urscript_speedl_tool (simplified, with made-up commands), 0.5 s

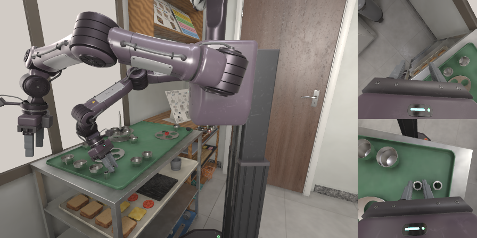R -290 435 736, 50 86 -8, -15 0 -99, 25. L -473 261 558, -17 99 -5, -29 0 96, 64. Base. Camera 464, 0 27 96, 100 -1 0

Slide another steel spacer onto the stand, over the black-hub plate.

right: speedl(in_tool([0.011, -0.006, -0.025, 0.02, 0.00, -0.03]), a=5)
right: rq_move(225)
left: speedl(in_tool([0.000, 0.000, 0.000, 0.00, 0.00, 0.00]), a=5)
left: rq_move(107)
set_base([0.000, 0.000, 0.000])
